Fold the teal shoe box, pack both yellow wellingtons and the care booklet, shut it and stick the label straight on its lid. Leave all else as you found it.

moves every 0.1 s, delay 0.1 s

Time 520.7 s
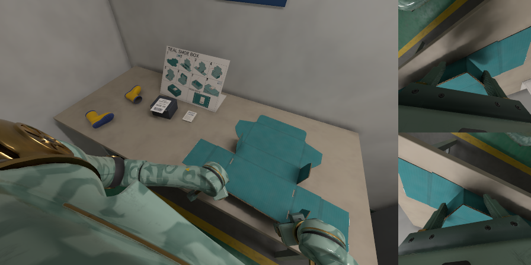C550 R577652280521592533405527484072e596601195 L522651316521592533474473593073e437605303 E535550

R487499507493469489483 L511500492507531510483e514493517
R487501504493469489500 L508501489506531510500
R487502500493469489476 L505502488506531511476
R488503497493470490500 L502503488506530510500
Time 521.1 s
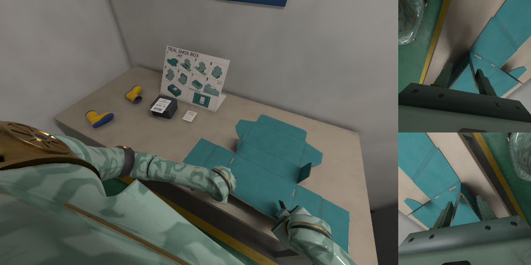C550 R572652283521592533429538441040e598599202 L526651312521592533524462590040e443602310 E535550

R491503496495478492490e506494507 L499503490505523508477
R495502497497489496490 L499501495
R499500499499497499487 L499502497500503501500
hold
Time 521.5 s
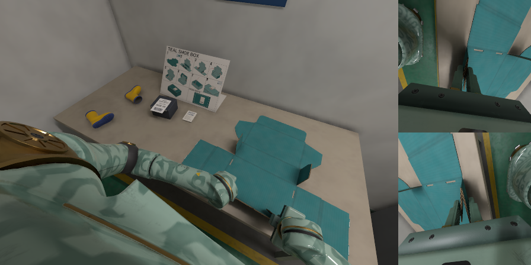C550 R569653281521592533451539422018e601597205 L527652309521592534549460577010e446600313 E535550

L499502499499500501497
hold
R500499500500500500497
R500499500500500500497 L499502499499500500500
R502498501501505502518 L500500501498495498518
R505496503504515506500 L500498505496485495500
